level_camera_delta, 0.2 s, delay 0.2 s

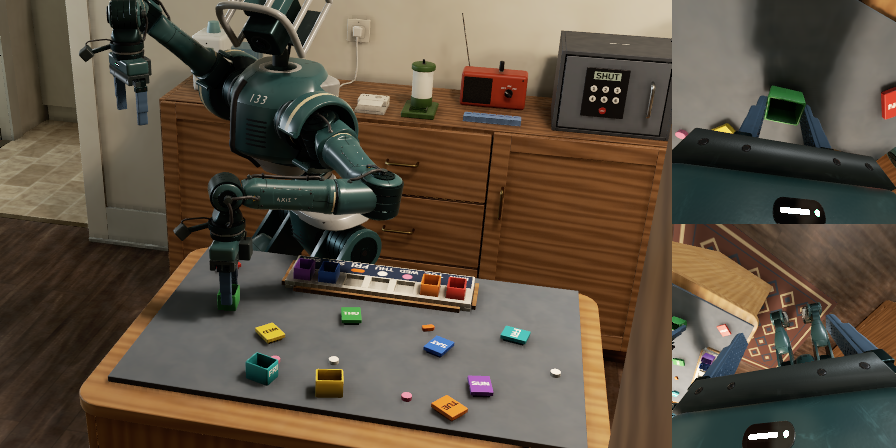R -425 609 1842, 0 100 0, -54 0 84, 110. L -183 856 1500, 1 100 -1, 9 1 100, 45. Base. Camera 905, 1 43 90, 100 -3 0

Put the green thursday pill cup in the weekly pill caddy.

R500500500 L541452511501502500496 B500500500
